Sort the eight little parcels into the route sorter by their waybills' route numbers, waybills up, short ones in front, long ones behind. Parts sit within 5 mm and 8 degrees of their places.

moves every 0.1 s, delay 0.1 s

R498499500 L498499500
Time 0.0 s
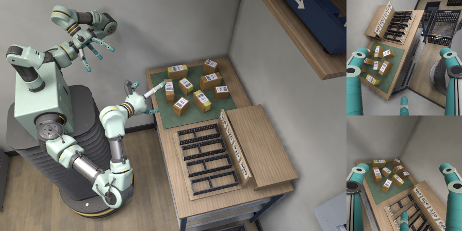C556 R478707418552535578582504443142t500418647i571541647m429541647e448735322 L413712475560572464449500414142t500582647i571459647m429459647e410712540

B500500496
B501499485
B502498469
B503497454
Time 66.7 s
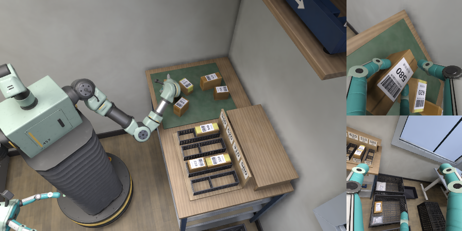C556 R403707290593535490487505401142t500418647i571541647m429541647e304735273 L493802511491567574491425566055t500533645i533484646m467484646e456792421

L499501501t500496500i489504498m512504498
Lt500485495i476512491m525512491
Lt500479492i469516486m532517486
Lt500489495i474511489m527512489
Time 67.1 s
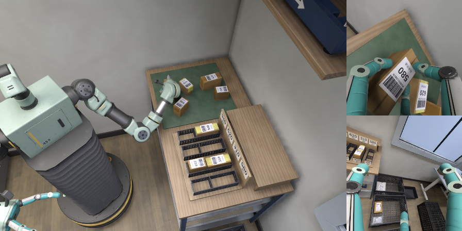C556 R403707291593535490487504401142t500418647i571541647m429541647e304735273 L493803511490567574491426566042t500520641i532489645m468489646e455792421

Lt500514505i497494501m503494501
Li497491502m503490502
Li496491502m504490501
Li494495500m505495500
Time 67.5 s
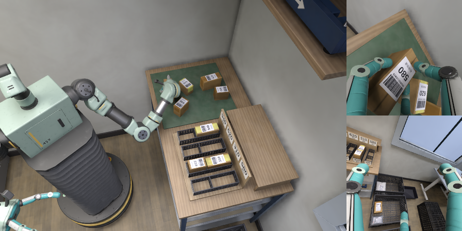C556 R403707290593535490487504401142t500418647i571541647m429541647e304735273 L493802511490567574491425566055t500533646i533483647m467484647e456792421

Li493496499m507496499
L500496500i493497499
L500491500i492498499m508497499
L500479499499501500500m509498498
L500466497500503500500i491500498m510500498
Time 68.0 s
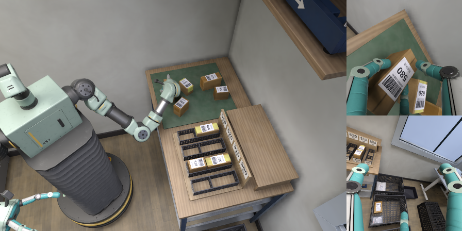C556 R403707290593535490487504401142t500418647i571541647m429541647e304735273 L493801511491567574491426566058t500533646i533479648m467479648e457791420

L502450492500507500500i490503497
L505441485500512499500i489504497m511504497
L511439473500515500500i489505497m512505497
L516443462500516500500i488505497m512506497
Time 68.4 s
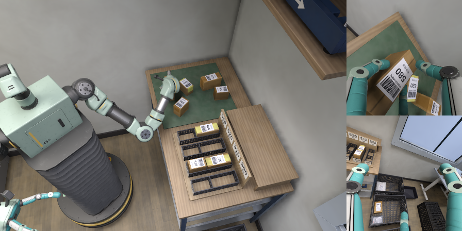C556 R403707291593535490487504401142t500418647i571541647m429541647e304735273 L495787508497567574496426567058t500534646i533479648m467479648e463782415

L522454451500517500500i487505497m513506497
L525464443500517500500i486506496m513506496
L528475439500517500500m514506496
L529483436500517500500i485506496
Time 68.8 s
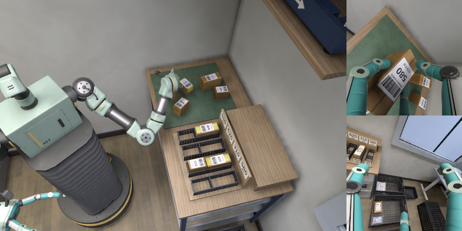C556 R403707290593535490487504401142t500418647i571541647m429541647e304735273 L502774493510567573509426567056t500534646i533481647m468482647e464773401

L530490435500518500500m515505496
L531494433500518500500i484505496m516505496
L531496433500518499500i484505496
L531498433500517499500i483505495m517505495
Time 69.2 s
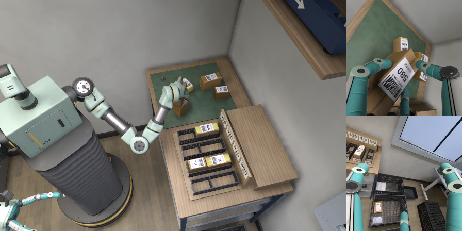C556 R403707290593535490487504401142t500418647i571541647m429541647e304735273 L512771473524567570521426563055t500534646i532483647m468483647e457771390

L531498433500517500500m518504495
L531499434499517500500i482504495
L531498434499518500500i481504495m519504495
L531499434499518500500
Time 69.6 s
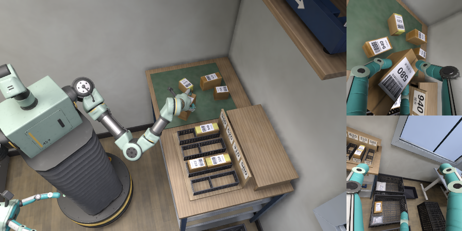C556 R403707290593535490487505401142t500418647i571541647m429541647e304735273 L523770452536567565532426559055t500534646i532483647m468483647e452770383

L531498434500518500500i480504494m520504494
L531498434500518500500
L531498434500518500500i479504494m521504494
L531498434499518500500
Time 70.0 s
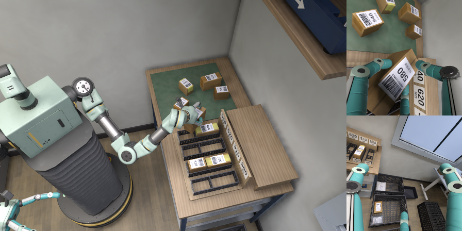C556 R403707290593535490487505401142t500418647i571541647m429541647e304735273 L533770431548567557543426551055t500534646i532483647m468483647e449768378

L531498434499518499500i478504494m522504494
L531499435499517499500
L531499434499518500500i477504493m523505493
L531499435500518500500
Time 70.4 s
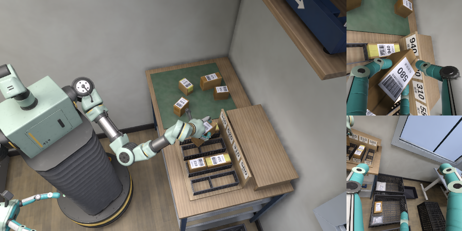C556 R403707290593535490487505401142t500418647i571541647m429541647e304735273 L543771410557567547552426543055t500534646i532483647m468483647e449765377

L531499435500518500500i476504493m524505493
L531501435500518500500
L532503436499518500500i475504492m525505492
L531507437499518500500
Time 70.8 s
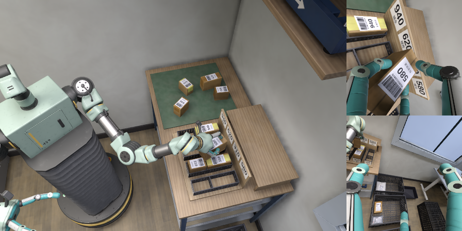C556 R403707290593535490487505401142t500418647i571541647m429541647e304735273 L554771388565567536559426532055t500534646i532483647m468483647e453760377

L530514440499517499500i474504492m526505492
L527521445499516499500
L521527457499514499500i473505491m527505491
L514530470499512500500
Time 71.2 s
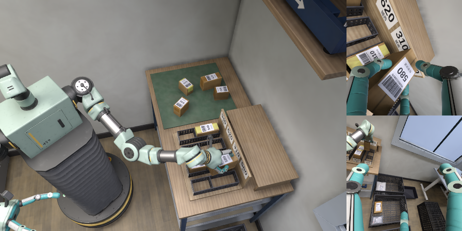C556 R403707290593535490487505401142t500418647i571541647m429541647e304735273 L564776369570567524564426521055t500534646i532483647m468483647e458754379

L508527484499508500500i472505491m528505491
L503521494499505500500
L501512499i471505491m529505491
L499505501m529505490
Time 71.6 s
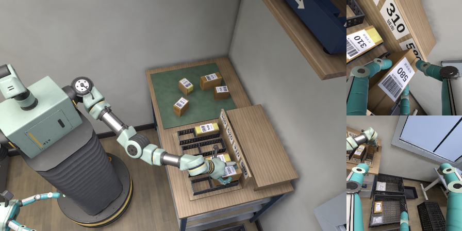C556 R403707290593535490487505401142t500418647i571541647m429541647e304735273 L567785363572567517565426516055t500534646i532483647m468483647e460754381

Li470505490m530505490
Li470506490
Lm531505489
Li469506489
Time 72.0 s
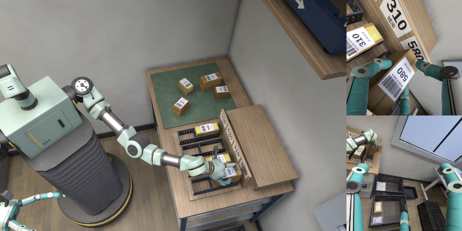C556 R403707290593535490487505401142t500418647i571541647m429541647e304735273 L567786362572567517565426516055t500534646i532483647m468483647e460755381

Lm532505489
L498499503499501501500
L499501505498501502500i468506488
L499504505m533505488
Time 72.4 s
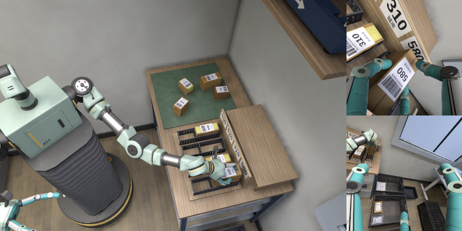C556 R403707290593535490487505401142t500418647i571541647m429541647e304735273 L567786363572568516566426516055t500534646i532483647m468483647e460755381

L499507505i467507488
L499512504i467507487
L498518503i466507487m534506487
L498523502
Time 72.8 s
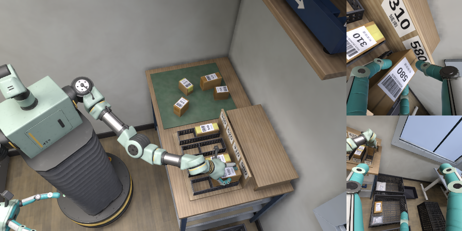C556 R403707290593535490487505401142t500418647i571541647m429541647e304735273 L567789363571569515567427516055t500534646i532483647m468482647e460756382

L498526502i466507486
L499524502i465507486m535506486
L499520502
L498515502t500508500i471503488m529502489
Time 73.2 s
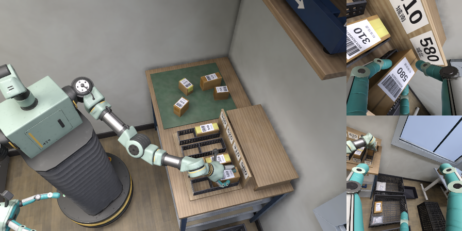C556 R403707290593535490487505401142t500418647i571541647m429541647e304735273 L567797363571569515567427516055t500534646i532483647m468482647e461758384

L497510502i472502488m528501489
L498506502i473501489m527501489
Li474502490m526502490
Lt500501500i475502491m525503491
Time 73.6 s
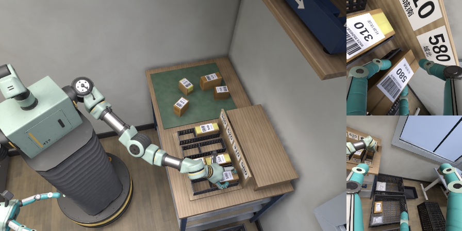C556 R403707290593535490487505401142t500418647i571541647m429541647e304735273 L567801364571569515567427516061t500541646i532481646m469480646e461759385

Lm524502491
L498499501i476502492m523502492
Li476501492m522502493
Li477501493
Lt500506500i483497495m515498496
Li484497496m513497496
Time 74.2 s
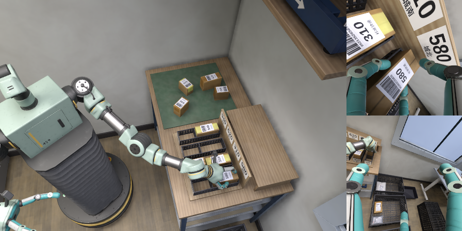C556 R403707290593535490487505401142t500418647i571541647m429541647e304735273 L567801363571569515567427516062t500542646i533481645m469480645e461759385

Li486496497m512497497
Li487496497m510497498
Li489496498m509497498
Li491496498m507497499
Li492496499m505497499
Li494496499m504497500
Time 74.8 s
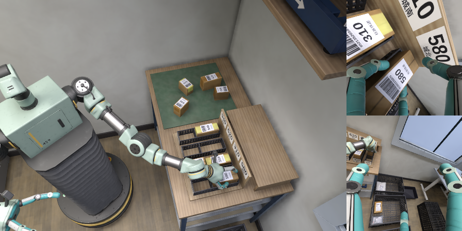C556 R403707290593535490487505401142t500418647i571541647m429541647e304735273 L567801364571568515567427516070t500547646i533477645m467476645e461759385

Li495495500m502497500
Li497495500m501497500
Li498495500m499497500
Li499496500m498497500
Li500496500m497497501
Li501496500m495500501
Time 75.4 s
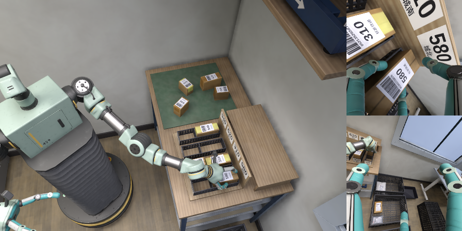C556 R403707290593535490487505401142t500418647i571541647m429541647e304735273 L567801363571569515567427516074t500547646i534473646m465473646e461759385

Li501498500m494503500
Li502499500m495503500
L498495502i502501501
L498491503i504504501
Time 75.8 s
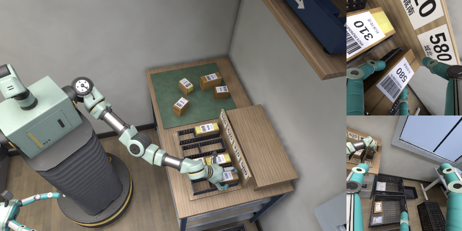C556 R403707290593535490487505401142t500418647i571541647m429541647e304735273 L567801363571569515567427516079t500548646i536471646m459476646e461759385

L498482505i504505500
L498470509500501500500i503504500
L498466521500504500500
L497470539500508500500
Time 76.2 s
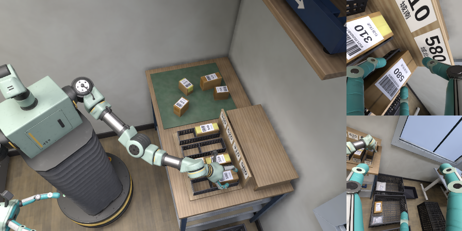C556 R403707290593535490487505401142t500418647i571541647m429541647e304735273 L567796364571569514567427516079t500548646i541476647m459476646e459759383

L496479556500511500500
L495488569500513500500
L494494575500514499500
L493499579500515499500
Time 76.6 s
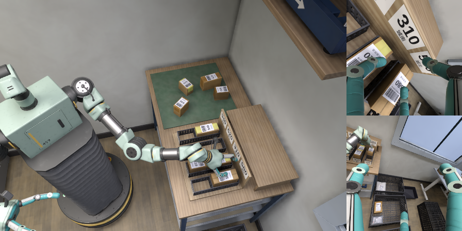C556 R403707290593535490487505401142t500418647i571541647m429541647e304735273 L566790380572569506569428508079t500548646i541476647m459476646e456768385

L491501579500515499500
L487502578501515499500
L484501577501515499500
L482501576501515500500
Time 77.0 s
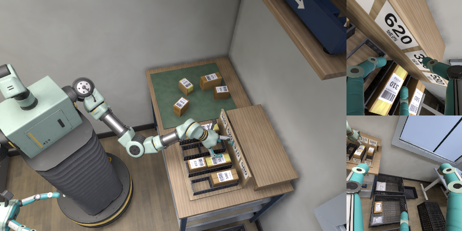C556 R403707290593535490487505401142t500418647i571541647m429541647e304735273 L563790404573568495568427498079t500548646i541476647m459476646e457778396

L480501575500516500500
L479501575500516500500
L477501575500516499500
L476500574500516499500
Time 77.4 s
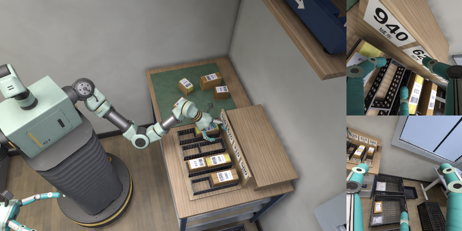C556 R403707290593535490487505401142t500418647i571541647m429541647e304735273 L557791426571568483567427486079t500548646i541476647m459476646e459787415

L475500574500515499500e506510563
L474499573500515500500e508501554
L474500573500515500500e510494548
L474500572500516500500e510491549
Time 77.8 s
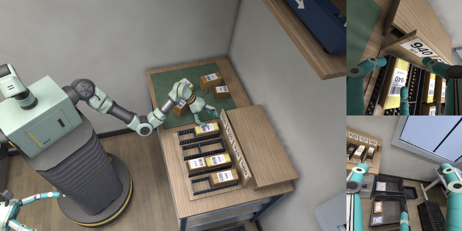C556 R403707291593535490487504401142t500418647i571541647m429541647e304735273 L549792449568568472563427475079t500548646i541476647m459476646e461789434

L473501572500516500500e507491556
L473500572500516499500
L472500573500515499500
L472499573500515499500e492488573
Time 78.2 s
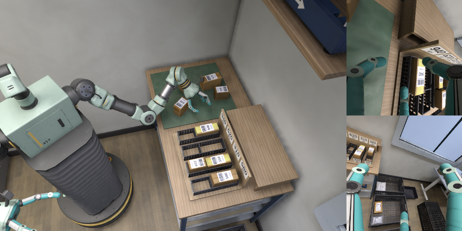C556 R403707290593535490487505401142t500418647i571541647m429541647e304735273 L541793471562568461558427465079t500548646i541476647m459476646e461787454

L471499573500515500500e490483572
L471499571500515500500e488478571
L472500570500515500500e487473568
L473500568500514499500e488467564
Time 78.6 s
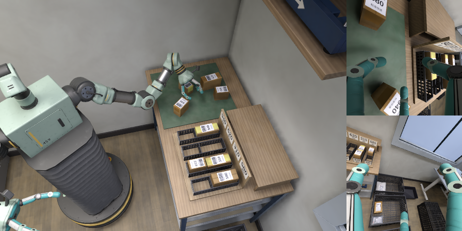C556 R403707291593535490487504401142t500418647i571541647m429541647e304735273 L532793493555568451551426456079t500548646i541476647m459476646e458781476

L475500563500513499500
L478501554500511499500
L482502542501509500500
L487503529501506500500
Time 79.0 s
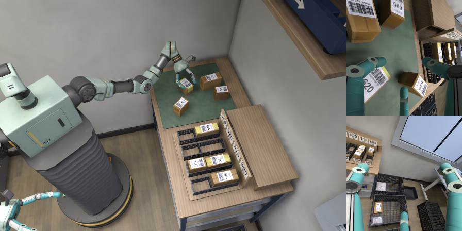C556 R403707291593535490488504401142t500418647i571541647m429541647e304735273 L524794512548567443544426450079t500548646i541476647m459476646e454770493

L491502518501504500500
L495501509
hold
hold
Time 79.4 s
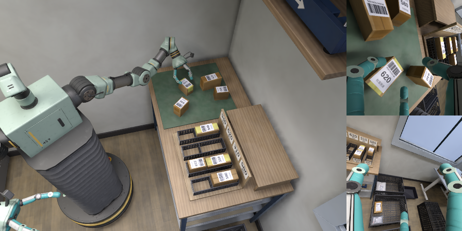C556 R403707291593535490487504401142t500418647i571541647m429541647e304735273 L522795518546567441542426448079t500548646i541476647m459476646e453766497

hold
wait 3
L498498499
hold
hold
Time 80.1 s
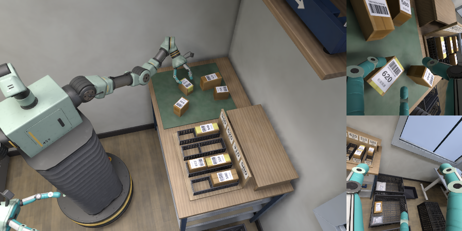C556 R403707291593535490487504401142t500418647i571541647m429541647e304735273 L522795518546567442542426447079t500548646i541476647m459476646e453766497

hold
L498503499
L498509499500500499500
L499517499
L499521499t500497500i497502500m503502500e505504492
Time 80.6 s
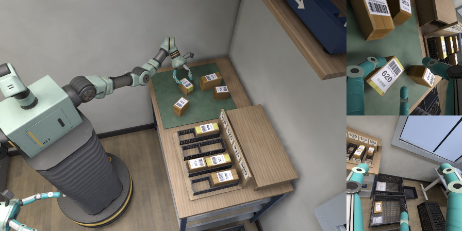C556 R403707291593535490487504401142t500418647i571541647m429541647e304735273 L521797518546567442542426447079t500548646i541476647m459476646e453767497

L499521499t500495499i493504499m507504499
L499518499t500497500i497502500m502502500
L499513500t500495500i496503500m504503500
L498509500t500492501i496502501m506504501
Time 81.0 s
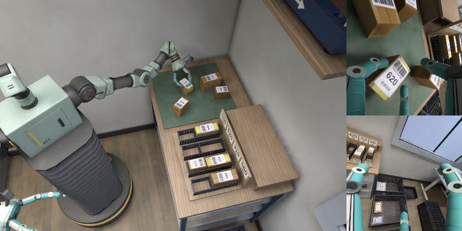C556 R403707291593535490487504401142t500418647i571541647m429541647e304735273 L522804518546567441541426448070t500544646i537479646m463478646e454768495

L498505500t500491500i496502500m504502500
L498503500t500495500i496502500m504502500
L499502500i495502499m504502499
Lt500491497i485508495m514508496
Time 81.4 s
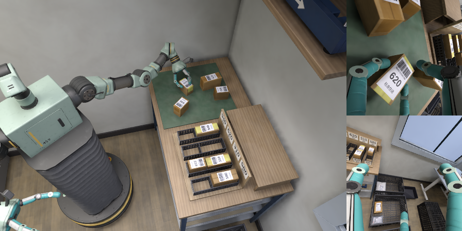C556 R403707291593535490487504401142t500418647i571541647m429541647e304735273 L521806518546567442541426447059t500535646i534481647m467482646e454768495

Lt500483494i475513490m524513491
Lt500483493i473514489m527513489
Lt500492497i477508492m523508492
Lt500514506i498495502m503493502
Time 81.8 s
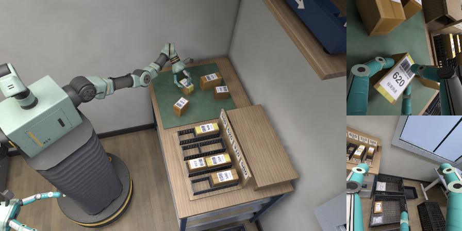C556 R403707291593535490487504401142t500418647i571541647m429541647e304735273 L522807518546567442541426447040t500518640i532491645m468491645e454768495

Li498493502m503491502
Li497493502m504491501
Li494495500m505495500
Lt500501500i492495500m505496500
